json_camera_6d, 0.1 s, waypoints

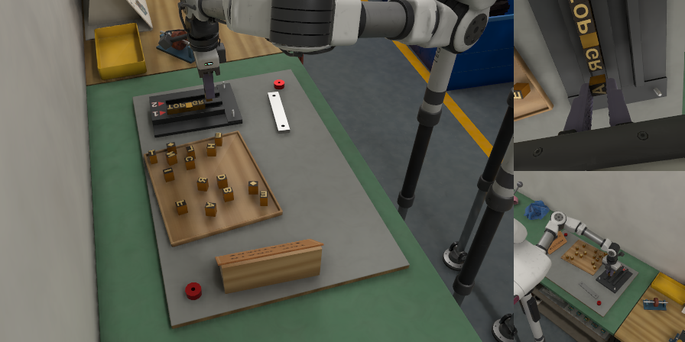R -114 -193 1221, 3 72 69, -23 -67 71, 18. Base. Camera 772, -3 -73 -68
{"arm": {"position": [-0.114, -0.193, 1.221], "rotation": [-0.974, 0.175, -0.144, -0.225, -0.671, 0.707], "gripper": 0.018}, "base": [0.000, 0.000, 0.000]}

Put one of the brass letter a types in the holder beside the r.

{"arm": {"position": [-0.114, -0.191, 1.222], "rotation": [-0.974, 0.174, -0.142, -0.223, -0.671, 0.707], "gripper": 0.000}, "base": [-0.001, 0.000, 0.000]}
